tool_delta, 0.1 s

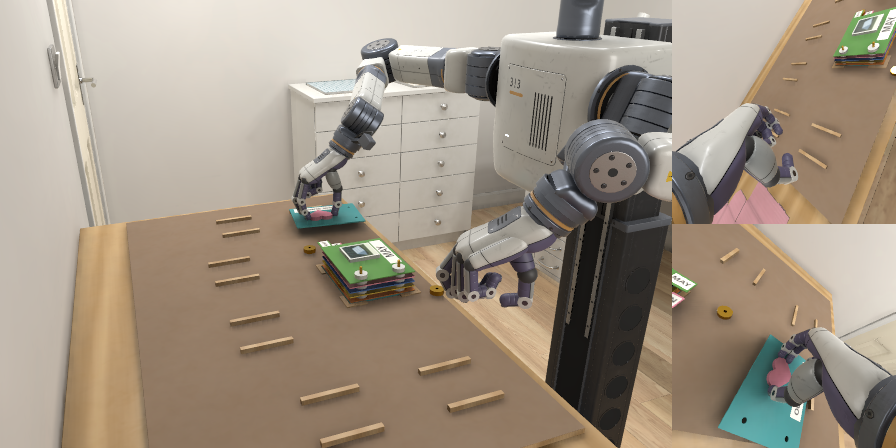R -44 476 1211, 1 100 -2, -97 1 -23, 45, tips 15 13 125, 23 74 125, 6 72 125, -9 40 59, -21 40 53. L 173 372 623, 0 100 0, 97 0 -25, 20, tips 17 -23 107, 17 -71 108, 6 -44 74, -10 -40 66, -21 -39 59. Base. Camera 518, -1 39 92, 100 2 0

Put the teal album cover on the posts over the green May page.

R519499483501500514485t501511499i500496499m500494499r500501499l500501499 L500500500500500500499t500500500i500500500m500500500r500499500l500500500 B500500500
